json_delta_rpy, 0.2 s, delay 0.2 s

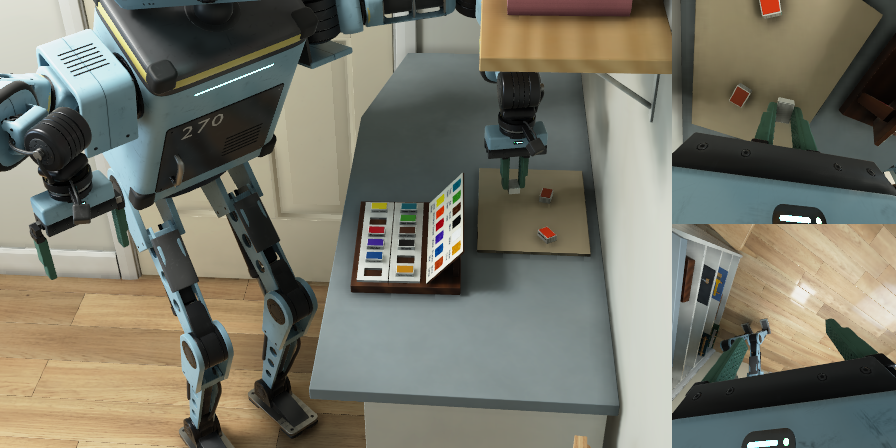R 420 -426 278, 0 0 -100, 0 -100 0, 110. L 487 410 62, 0 1 -100, -54 -84 -1, 21. Base. Camera 1687 -822 1286, -66 44 -61, 59 81 -5

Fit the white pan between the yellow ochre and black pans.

{"left": {"position": {"x": 3.2, "y": -28.2, "z": 22.0}, "rotation": {"roll": 0.0, "pitch": -0.1, "yaw": 8.5}, "grip": 0.14}}
